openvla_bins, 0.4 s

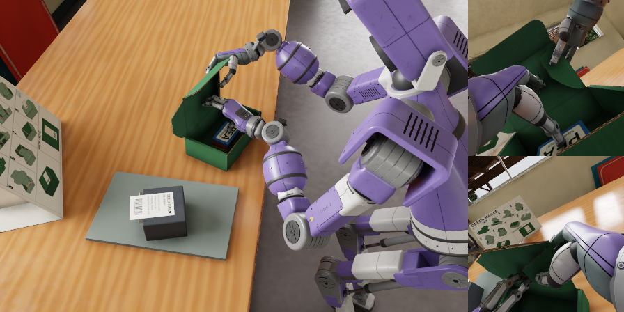R -60 -238 1342, -43 89 -16, -88 -36 32, 29, tips 14 22 124, 20 66 126, 4 65 125, -13 66 122. L -44 -126 1338, -60 13 79, 53 81 27, 96, tips 17 7 123, 21 -105 125, 4 -106 125, -13 -107 122. Base. Camera 1737, 2 -68 -73

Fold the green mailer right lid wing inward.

143 114 132 128 128 128 244 129 103 125 129 143 128 128 145 129 129 145 128 129 123 122 128 128 128 224 126 114 131 128 136 129 128 136 128 128 136 128 128 128 128
